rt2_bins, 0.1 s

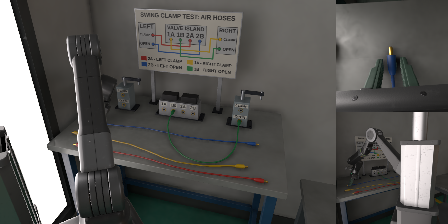R 218 633 867, -30 30 -91, 71 70 0, 28. Base. Camera -45 -547 1562, 43 76 -49, 86 -50 -2

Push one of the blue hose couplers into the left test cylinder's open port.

0 128 128 128 128 128 128 254 128 128 128
